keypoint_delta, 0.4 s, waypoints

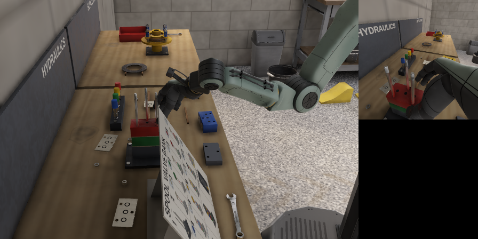R -61 551 998, -54 84 -4, -8 -1 100, 68, tips 20 13 149, 31 100 150, 8 100 150, -14 48 80. Base. Camera 733, 0 50 87, 100 -1 0

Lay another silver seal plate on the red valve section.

R503495498501502504502502495t500500500i500500500m500500500r500500500 B500500500
